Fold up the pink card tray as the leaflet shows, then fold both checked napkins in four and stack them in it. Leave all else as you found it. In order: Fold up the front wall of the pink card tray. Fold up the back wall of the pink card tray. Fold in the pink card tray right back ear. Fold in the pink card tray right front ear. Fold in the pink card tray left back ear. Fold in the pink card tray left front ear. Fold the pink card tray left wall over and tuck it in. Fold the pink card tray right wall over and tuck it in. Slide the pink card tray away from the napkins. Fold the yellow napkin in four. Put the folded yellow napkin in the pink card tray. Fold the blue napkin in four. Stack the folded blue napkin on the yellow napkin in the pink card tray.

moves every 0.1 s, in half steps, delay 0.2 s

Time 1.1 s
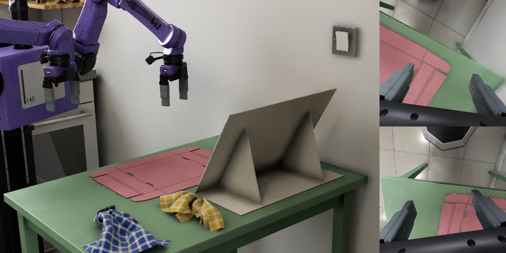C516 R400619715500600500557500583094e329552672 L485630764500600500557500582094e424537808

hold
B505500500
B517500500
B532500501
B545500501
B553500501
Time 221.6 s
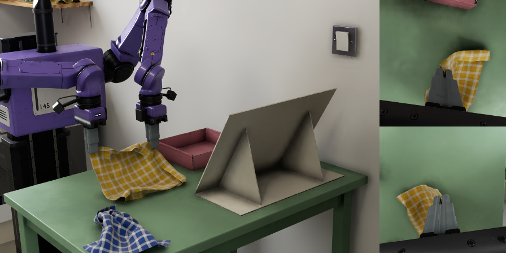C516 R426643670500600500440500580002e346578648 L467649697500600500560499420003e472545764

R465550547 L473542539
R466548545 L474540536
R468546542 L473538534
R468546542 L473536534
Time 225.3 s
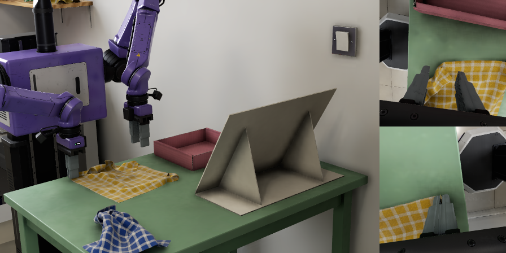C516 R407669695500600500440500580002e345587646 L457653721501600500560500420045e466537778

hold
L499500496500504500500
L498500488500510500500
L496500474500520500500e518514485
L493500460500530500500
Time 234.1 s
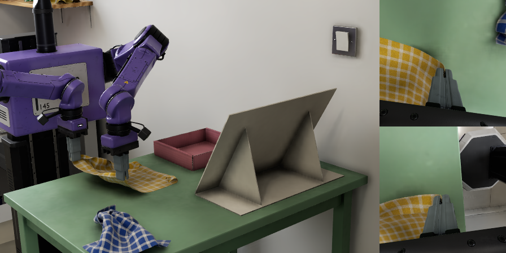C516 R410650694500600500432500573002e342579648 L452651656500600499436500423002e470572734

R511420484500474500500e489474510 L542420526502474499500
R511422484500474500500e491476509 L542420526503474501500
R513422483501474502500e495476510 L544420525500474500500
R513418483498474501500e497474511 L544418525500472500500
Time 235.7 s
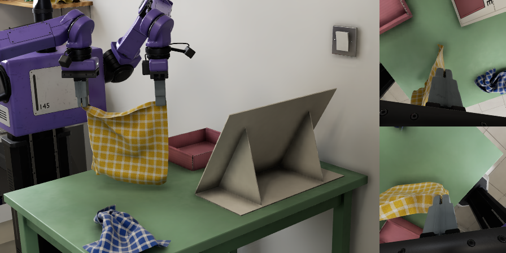C516 R425605669500600500400500503002e345570652 L479606672500600500510500400002e472549756

R530462444500462500500e535506505 L531460517500462500500
R533472447498464501500e539512504 L525472513502464499500
R535484448497468499500 L520484508502468499500
R536494450497470499500 L516494503500472500500
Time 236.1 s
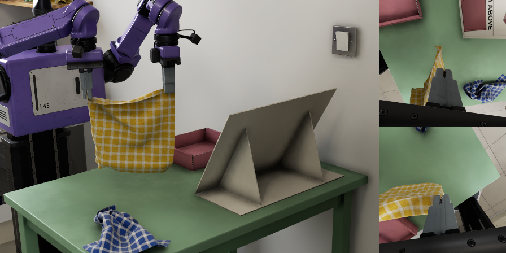C516 R430598659499600501402500479002e351570653 L484599676500600500533500406002e470547758

R535498453499474498500 L515498499500472500500
R535500453500474500500 L513500500500472500500
R535500454500474500500e540504514 L511500501500474500500
R535502454499474498500e539498516 L511500501500474500500
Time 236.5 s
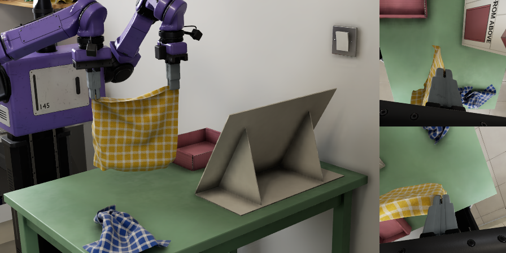C516 R437597649499600501408500460002e358573654 L487598676500600501551501414002e469546758

R534500457497476499500e538496519 L511500501500476500500
R525500466497482499500e530500515 L509500501500482500500
R516500480497488499500e520502508 L504500501500488500500
hold
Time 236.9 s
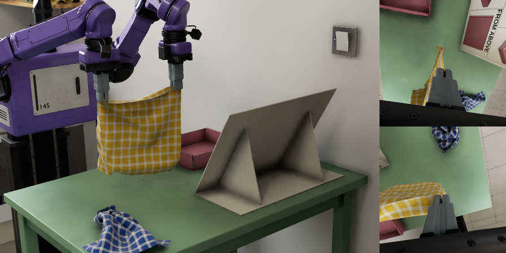C516 R442597642499600500414500449002e365572657 L489598676500600501561501421002e469546757

hold
L500500500
hold
hold
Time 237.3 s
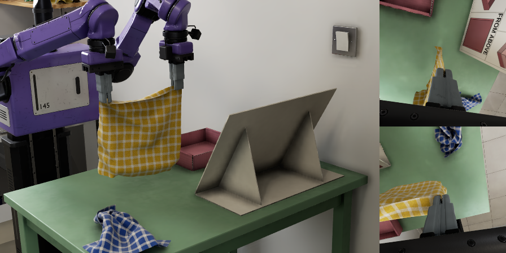C516 R443597641500600499415500447002e366573657 L489598676500600501563500422002e469546757

hold
hold
hold
hold
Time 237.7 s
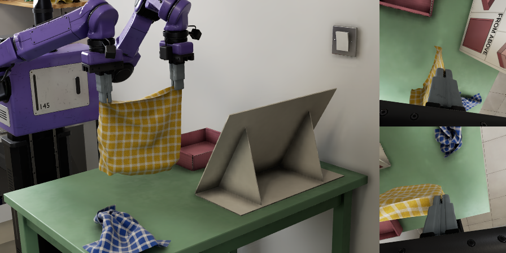C516 R443597641500600499415500447002e366573657 L489598676500600501563501422002e469546757

hold
hold
hold
hold
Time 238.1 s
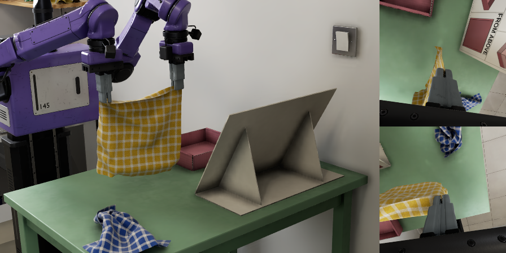C516 R443597641500600499415500447002e366573657 L489598676500600501563501422002e469546757

hold
hold
hold
hold
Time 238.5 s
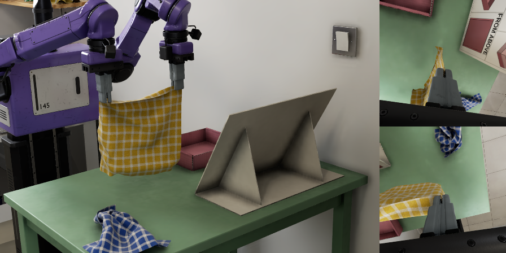C516 R443597641500600499415500447002e366573657 L489598676500600501563501422002e469546757

hold
hold
hold
hold
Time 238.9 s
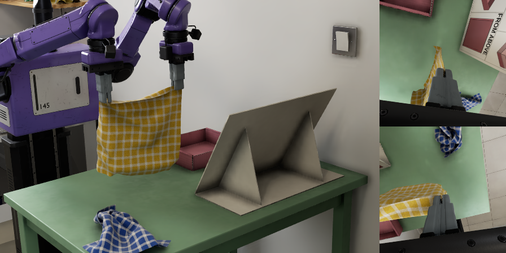C516 R443597641500600499415500447002e366573657 L489598676500600501563501422002e469546757

hold
hold
hold
hold
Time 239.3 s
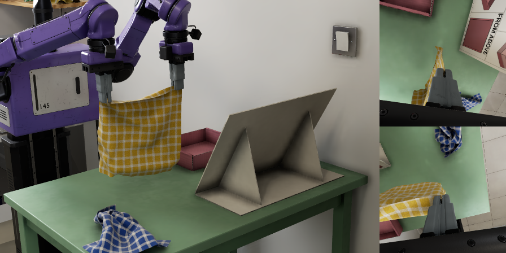C516 R443597641500600499415500447002e366573657 L489598676500600501563501422002e469546757

hold
hold
hold
hold
hold
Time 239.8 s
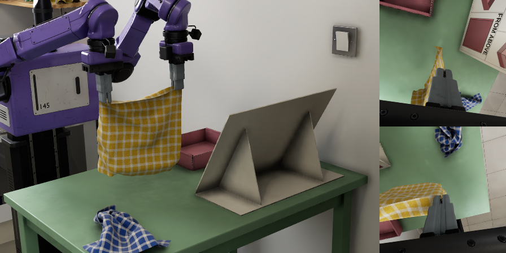C516 R443597641500600499415500447002e366573657 L489598676500600501563501422002e469546757

hold
R500500500500496500500
R501502497500490500500 L500502500
R501504496500478500500 L501504497
R503506495500468500500e500502500 L503506497
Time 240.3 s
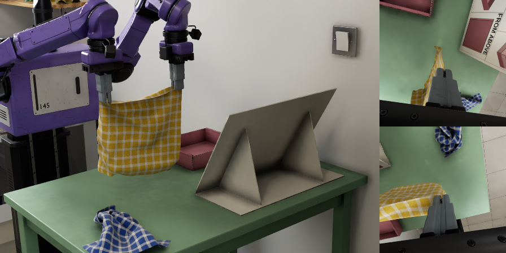C516 R443597641500600499416500446002e366573657 L489598676500600501563501422002e469546757

R502508493500460500500 L504508494
R502510493500456500500 L504508494
R503510495500454500500e501508497 L504508494
R502510493500454500500e501508497 L504508494
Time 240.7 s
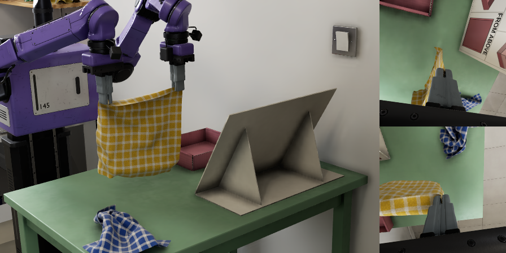C516 R443598640500600499428500430002e367574657 L490600675500600501563501422002e469547756

R502510493500454500500e501512497 L504508494
R502510493500452500500e506510498 L504508494
R502512493500452500500e502506499 L504508494
R502510493500452500500 L505508496
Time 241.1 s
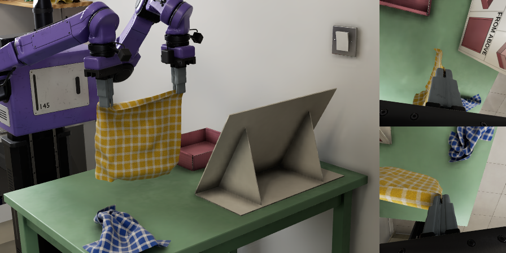C516 R444600639500600500451500413002e367576656 L491601674500600501563501422002e469548755

R502510493500454500500 L505508496
R501510491500454500500 L505508496
R501510491498456501500e501508497 L505508496
R499510492498458501500e501506497 L507508496
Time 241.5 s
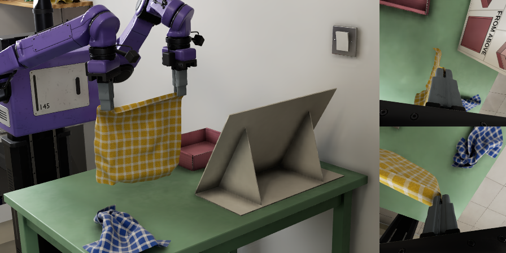C516 R445602638501600500478500403002e368578656 L491603673500600500563501422002e470549754

R498508494498468501500 L506506498
R499506496500480500500 L504504501
hold
R497500497499496503500
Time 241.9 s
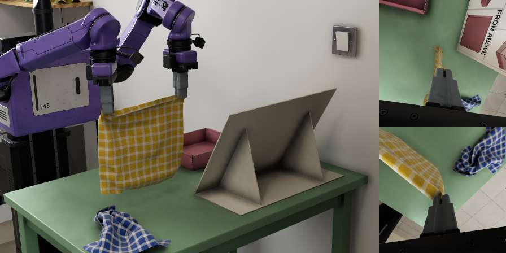C516 R445604637501600500501500400002e368579656 L492604672499600500563501422002e470550753

hold
hold
hold
hold
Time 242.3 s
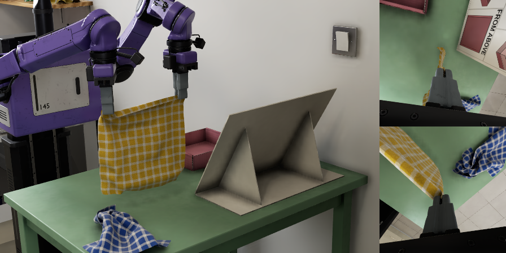C516 R445604637501600500504500400002e369579656 L492604672499600500563501422002e470550753

hold
hold
hold
hold
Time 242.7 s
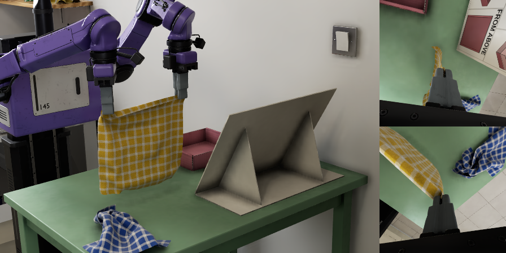C516 R445604637501600500504500400002e369579656 L492604672499600500563501422002e470550753

hold
hold
hold
hold
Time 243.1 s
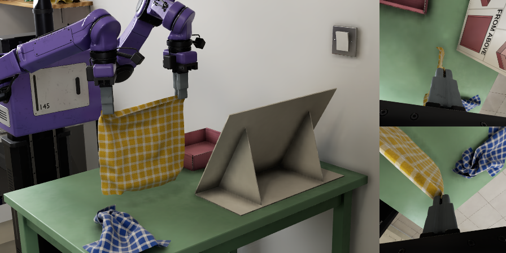C516 R445604637501600500504500400002e369579656 L492604672499600500563501422002e470550753

hold
hold
hold
hold
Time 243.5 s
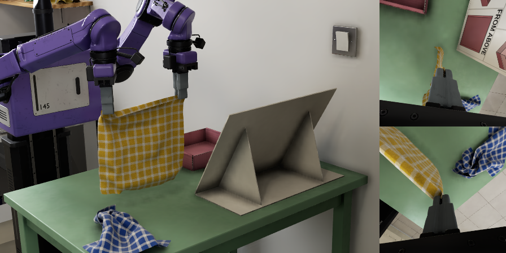C516 R445604637501600500504500400002e369579656 L492604672499600500563501422002e470550753

hold
hold
hold
hold
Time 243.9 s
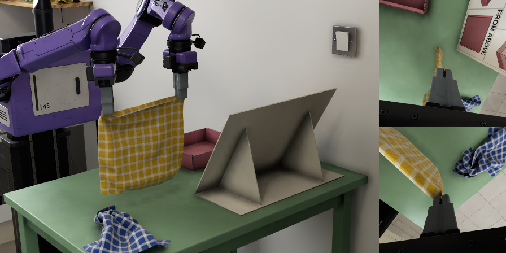C516 R445604637501600500504500400002e369579656 L492604672499600500563501422002e470550753

hold
hold
hold
R497502499 L503502503
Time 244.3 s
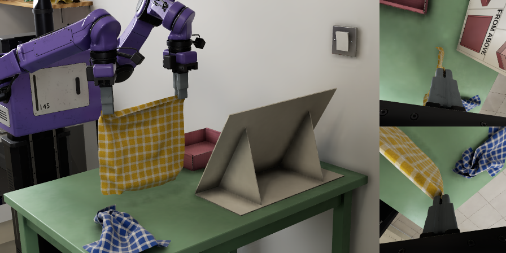C516 R445604637501600500504500400002e369579656 L492604672499600500563501422002e470550753

R496508501 L499508504
R494518506 L496518508
R490528514 L492528513
R484536522 L484536520e510490524
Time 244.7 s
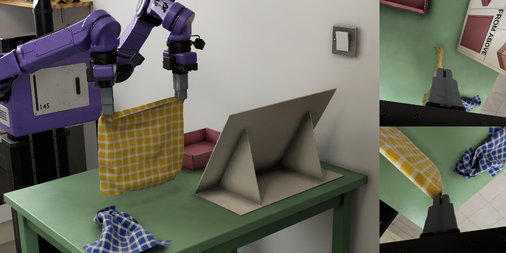C516 R445605638501600500504500400002e368580655 L491605672500600500563501422002e470550754

R480538530 L478536528
R472536537 L473534539
R466532543 L466532545
R463532548 L464530550
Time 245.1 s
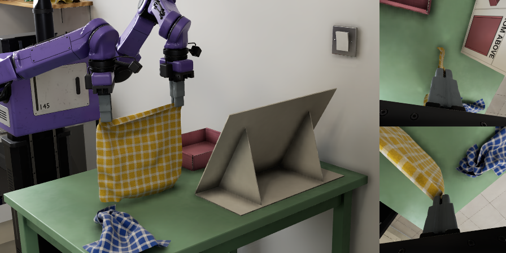C516 R442612642501600499504499400002e362583652 L488612677500600501563500422002e471547758

R462532551 L464532550
R460536551e458522482 L465534552
R460538551 L463538552
R459542554 L461540555
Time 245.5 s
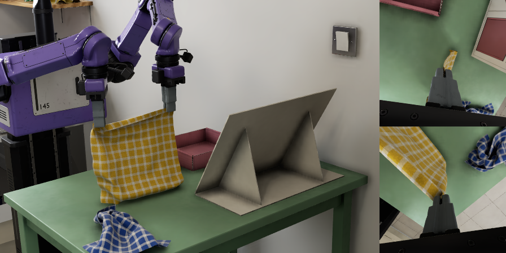C516 R436617651501600499504499400002e354585648 L481618685500600500563500422002e471544766

R458544556 L459542556
R458546556 L459544556
R457544554 L459544556
R459544554 L461542555
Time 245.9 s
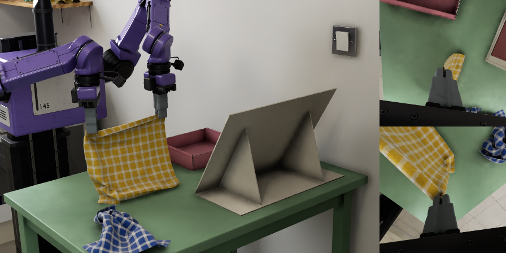C516 R429625660501600499504499400002e348589646 L474625695500600500563500422002e471541773

R459542554e468524492 L461540553
R460542551 L462540551
R461538549 L464538550
R463538548 L465538547e499498522
